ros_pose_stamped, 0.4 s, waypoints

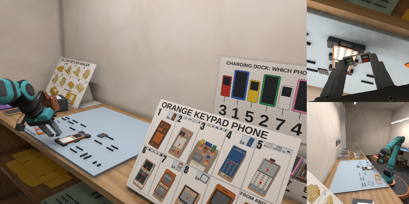R 410 122 59, 53 -3 -85, -36 90 -26, 39. Base. Camera -113 -776 496, 77 57 -28, 61 -79 5
pose: {position: {x: 0.4101, y: 0.1216, z: 0.0589}, orientation: {x: -0.215, y: 0.936, z: -0.076, w: 0.268}}
gripper: {position: 0.0393}
base: {forward: 0.0000, left: 0.0000, turn_left: 0.000}

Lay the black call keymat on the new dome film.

pose: {position: {x: 0.4264, y: 0.1140, z: 0.0727}, orientation: {x: -0.537, y: 0.818, z: -0.122, w: 0.165}}
gripper: {position: 0.0346}
base: {forward: 0.0001, left: 0.0000, turn_left: 0.000}
